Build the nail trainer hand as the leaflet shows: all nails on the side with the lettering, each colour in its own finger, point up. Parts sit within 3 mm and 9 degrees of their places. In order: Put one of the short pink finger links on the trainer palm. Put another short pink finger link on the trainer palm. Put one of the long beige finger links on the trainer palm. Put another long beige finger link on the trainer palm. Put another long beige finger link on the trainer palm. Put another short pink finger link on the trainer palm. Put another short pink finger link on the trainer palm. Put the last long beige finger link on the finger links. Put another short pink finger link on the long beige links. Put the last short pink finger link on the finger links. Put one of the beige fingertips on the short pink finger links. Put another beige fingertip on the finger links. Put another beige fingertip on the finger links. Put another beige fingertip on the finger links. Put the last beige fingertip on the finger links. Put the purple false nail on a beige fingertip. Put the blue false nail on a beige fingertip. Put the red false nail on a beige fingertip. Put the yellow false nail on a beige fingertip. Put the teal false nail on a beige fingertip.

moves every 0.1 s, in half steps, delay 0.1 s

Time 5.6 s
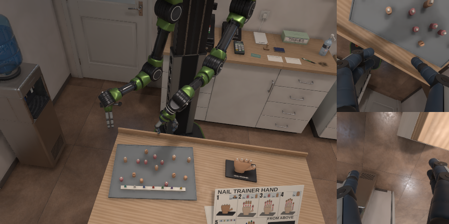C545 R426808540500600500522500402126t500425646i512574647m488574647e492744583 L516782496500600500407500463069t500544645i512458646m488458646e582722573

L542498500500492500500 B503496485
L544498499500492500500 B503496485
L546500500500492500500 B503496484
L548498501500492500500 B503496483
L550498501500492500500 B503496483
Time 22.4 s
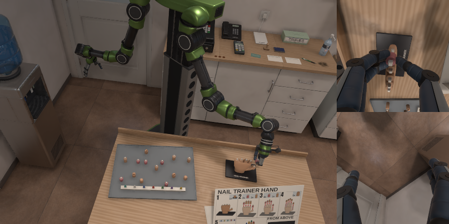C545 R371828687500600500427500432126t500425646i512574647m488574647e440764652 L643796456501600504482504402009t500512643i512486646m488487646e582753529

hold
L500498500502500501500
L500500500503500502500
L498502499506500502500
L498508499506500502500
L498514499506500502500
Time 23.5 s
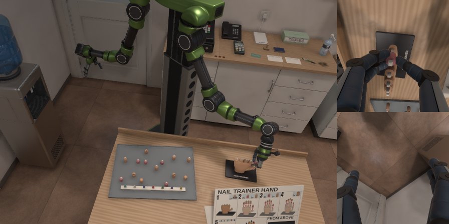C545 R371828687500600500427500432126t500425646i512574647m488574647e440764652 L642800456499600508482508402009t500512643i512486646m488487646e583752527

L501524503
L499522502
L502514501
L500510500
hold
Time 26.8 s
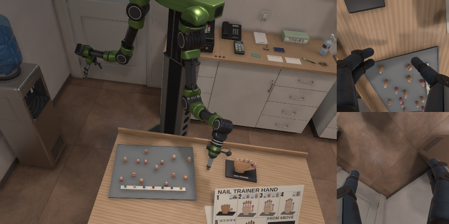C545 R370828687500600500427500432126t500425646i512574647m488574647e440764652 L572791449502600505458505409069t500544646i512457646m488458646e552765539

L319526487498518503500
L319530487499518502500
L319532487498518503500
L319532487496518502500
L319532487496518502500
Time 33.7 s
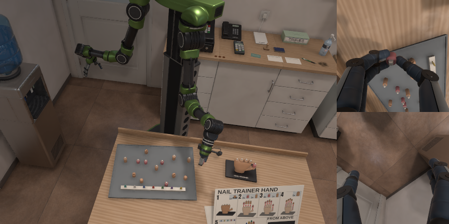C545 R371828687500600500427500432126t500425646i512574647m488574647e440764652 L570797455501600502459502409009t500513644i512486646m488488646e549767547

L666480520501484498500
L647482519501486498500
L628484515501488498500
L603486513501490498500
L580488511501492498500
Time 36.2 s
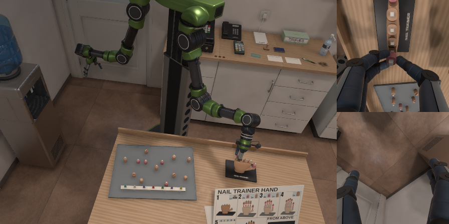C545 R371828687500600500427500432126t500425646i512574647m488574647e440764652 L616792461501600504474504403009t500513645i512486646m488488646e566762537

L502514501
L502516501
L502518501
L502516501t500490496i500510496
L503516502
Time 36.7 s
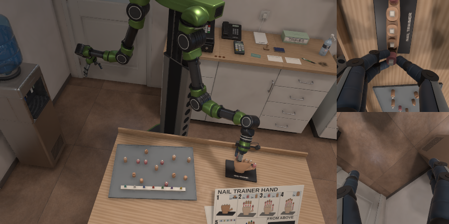C545 R371828687500600500427500432126t500425646i512574647m488574647e440764652 L616795461501600505475505403009t500513645i512486646m488488646e566762537

L503512502
Lt500491497i500509496m500507497
L502502501
hold
hold
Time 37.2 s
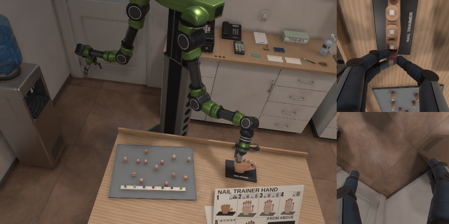C545 R370828687500600500427500432126t500425646i512574647m488574647e440764652 L616797461501600505475505403009t500513645i512487646m488488646e565762538

L502500501t500495498i500505498m500504498
L502498501t500501500i500500501m500501500
L502496501t500502500i500499500m500499500
L502492501t500503500i500497500m500497500
L502478501t500503500i500496500m500496500
L501462503t500508500i500492500m500490500
L491450503500502500500t500516500i500484500m500483500
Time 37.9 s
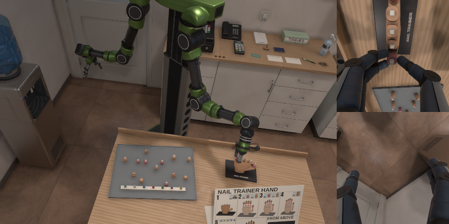C545 R371828687500600500427500432126t500425646i512574647m488574647e440764652 L616796461501600505475505403016t500517645i512483646m488485646e566762538

L473450508500506500500t500522500i500477500m500477500
L437464514499516502500t500520500i500480500m500480500
L399482523499526502500m500487500
L366502529499534502500
L346520532496538502500m500497500
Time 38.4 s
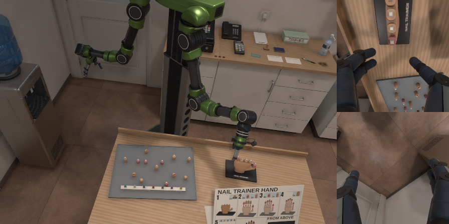C545 R371828687500600500427500432126t500425646i512574647m488574647e440764652 L607787463502600504467505406065t500542645i512459646m488460646e562763539

L338546534496540502500
L335566534498540503500
L338582534498540503500
L347586531497538505500
L374582527497532505500
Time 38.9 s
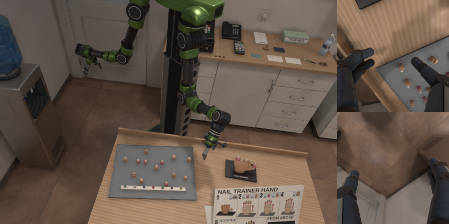C545 R370828687500600500427500432126t500425646i512574647m488574647e440764652 L572797469502600502441503419069t500544645i512457646m488457646e547768556

L402570522498524503500
L442548513498514503500
L471526507
hold
hold
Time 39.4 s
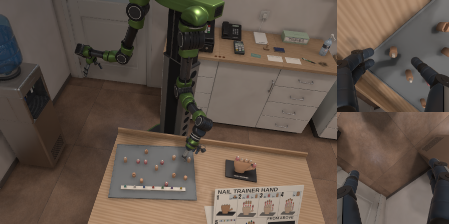C545 R370828687500600500427500432126t500425646i512574647m488574647e440764652 L552811473501600500428501430069t500544645i512457646m488457646e542768567

hold
hold
L502500501500502500500
L502504501500506500500t500491500i500509500m500509500
L503512499502512501500t500488500i500512500m500512500
L503520499502518501500t500488500i500512500m500512500
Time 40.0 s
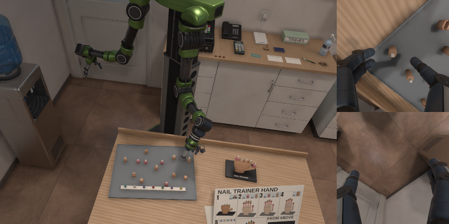C545 R370828687500600500427500432126t500425646i512574647m488574647e440764652 L551811473500600500427500432061t500539645i512461646m488461646e542768567

L501528498502524501500t500488500i500512500m500512500
L503530499500522500500t500488500i500511500m500512500
L502528501t500488500i500511500m500512500
L502522501500506500500t500488500i500511500m500512500
L502514501t500498500i500505500m500504500
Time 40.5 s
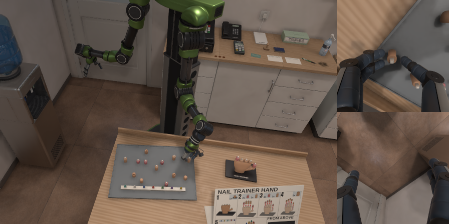C545 R370828687500600500427500432126t500425646i512574647m488574647e440764652 L551817472500600501418501442025t500521645i512479646m488479647e543769565

L502508501t500495498i500504499m500504499
Lt500497500i500503500m500503500
Li500504500m500504500
Lt500498501
Lt500497499m500502499
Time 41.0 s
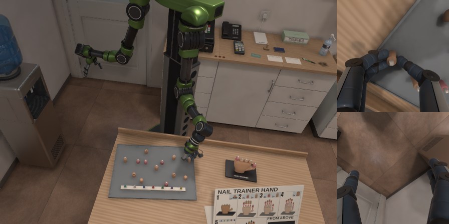C545 R370828687500600500427500432126t500425646i512574647m488574647e440764652 L551819472500600501418501443013t500515645i512485646m488485647e543769565

Lt500492496i500504498m500505497
Lt500490495i500507497m500508497
Lm500507497
L504500501i500508497m500508497
hold
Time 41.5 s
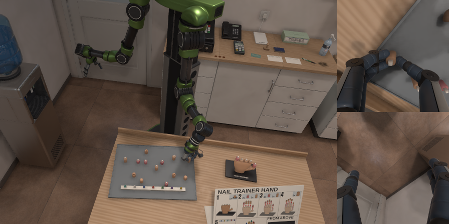C545 R370828687500600500427500432126t500425646i512574647m488574647e440764652 L551819472500600501418501443010t500513644i512486646m488486646e543769565

Lt500491497m500509497
Li500508497
hold
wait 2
L502498501
L502490501
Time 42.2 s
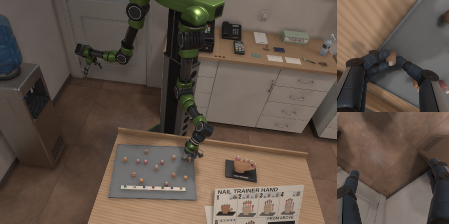C545 R370828687500600500427500432126t500425646i512574647m488574647e440764652 L552819472500600501418501443009t500513644i512486646m488486646e543769565

L503482499
L508468498500498500500
L518456498500496500500
L543438494500488500500
L570424487500480500500
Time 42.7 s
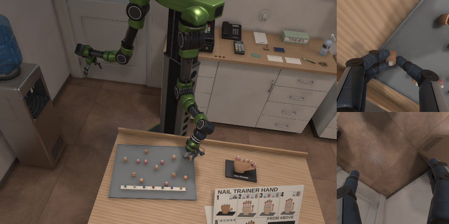C545 R370828687500600500427500432126t500425646i512574647m488574647e440764652 L553813472500600501419501441009t500513644i512486646m488486646e543769564

L607410479500470500500
L631402476501462498500t500490496i500509497
L649400471501456498500t500488495i500511496m500510496
L656402472502454497500t500487494i500512496m500512496
L661410471504454498500t500486493i500512495
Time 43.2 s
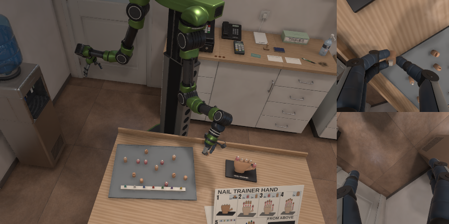C545 R370828687500600500427500432126t500425646i512574647m488574647e440764652 L578793468500600500437501423009t500513644i512486646m488487646e549768553

L661420471504454498500t500485493i500513495m500513495
L661444471501454498500t500486494
L660468472501454498500
L646486475502458497500
L627496478502464497500
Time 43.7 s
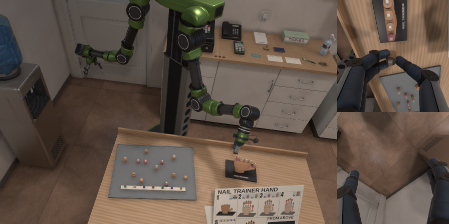C545 R371828687500600500427500432126t500425646i512574647m488574647e440764652 L613780461500600503467503406009t500512644i512486646m488487646e566762536

L591512485499474497500
L557526491499482497500
L527536497
L510536500
L502530501t500492497i500508497m500508497
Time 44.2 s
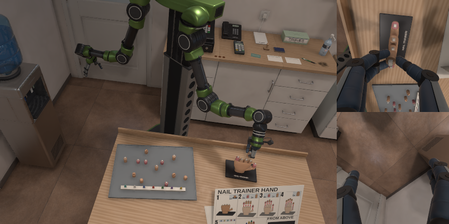C545 R371828687500600500427500432126t500425646i512574647m488574647e440764652 L629784459500600504483504402009t500512644i512486646m488487646e575757531

hold
L500508500
hold
hold
L501498503
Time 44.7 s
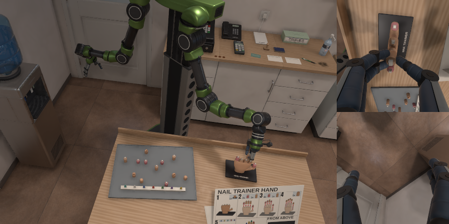C545 R371828687500600500427500432126t500425646i512574647m488574647e440764652 L629787459501600504483504402009t500513644i512486646m488487646e574758532

L501498503
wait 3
L501498503
hold
hold
L499500502502502501500
L499500502503506499500
L497504501506510499500
L497506501506510499500
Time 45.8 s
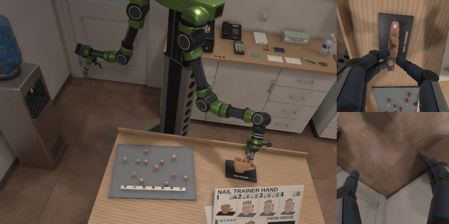C545 R371828687500600500427500432126t500425646i512574647m488574647e440764652 L629787459501600505481505402009t500513644i512486646m488487646e574757532

L499512502504508498500
L501514503
L501518503
L499516502
L500516500
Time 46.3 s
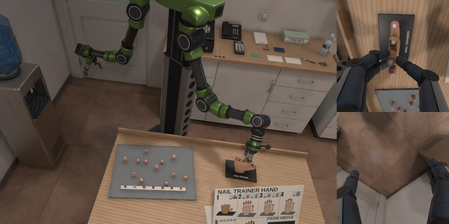C545 R371828687500600500427500432126t500425646i512574647m488574647e440764652 L628790459502600507476508403009t500513644i512486646m488487646e574757531

L501514503
hold
L501504503
Li500509497
Lt500489496i500510496m500510496
Lt500488495i500511496m500511496
Lt500487494i500512495m500512495
hold
Lt500491497i500509497m500509497
L501500503t500497499i500503499m500503499
L501498503t500501500i500499500m500499500
L502496501t500502500i500498500m500498500
L502492501t500503500i500497500m500497500
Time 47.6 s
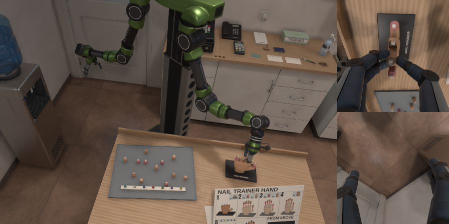C545 R371828687500600500427500432126t500425646i512574647m488574647e440764652 L628792459503600507476507403011t500514644i512486646m488486646e574758532

L502478501t500504500i500496500m500496500
L499462502t500513500i500487500m500487500
L495452504500502500500t500521501i500480500m500480500
L487454505500504500500t500524501i500477500m500477500
L464472509499508502500i500484500m500483500
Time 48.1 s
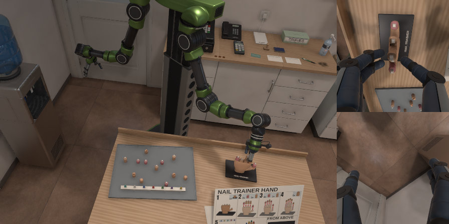C545 R371828687500600500427500432126t500425646i512574647m488574647e440764652 L628787459503600507476507403036t500527645i512473646m488474646e574757531

L438496513499512502500
L404520519499518502500
L375534526499524502500
L350544530499530502500t500501500
L335548534498532503500
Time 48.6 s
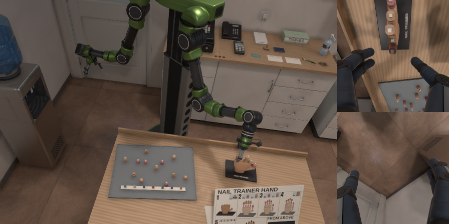C545 R371828687500600500427500432126t500425646i512574647m488574647e440764652 L613786461503600506466507406069t500543646i512458646m488457646e566762536

L330550535498534503500
L328550534498534503500
L328550534497534505500
L328550534497534505500
L330550535497534505500
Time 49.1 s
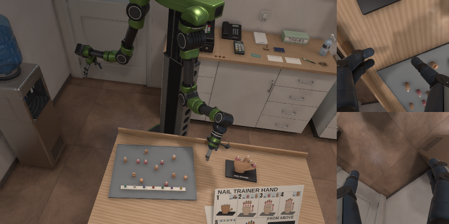C545 R370828687500600500427500432126t500425646i512574647m488574647e440764652 L580796467503600504446505416069t500544646i512458646m488457646e548768554

L332550535497534505500
L346548532497530505500
L361542528497526505500
L393532521498522503500
L422524514499516504500
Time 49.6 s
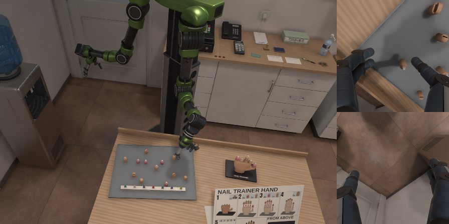C545 R370828687500600500427500432126t500425646i512574647m488574647e440764652 L540808474502600501426502433069t500544646i512458646m488457646e542768569

L454514507499510504500
L476508503
L492504502
hold
L502500501500500500500
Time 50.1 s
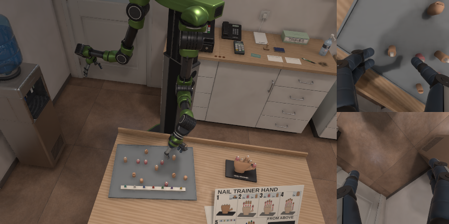C545 R370828687500600500427500432126t500425646i512574647m488574647e440764652 L529811476500600500420500439069t500544646i512458646m488457646e543768572

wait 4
L504500498
hold
hold
hold
L503506499t500496500i500504500m500504500
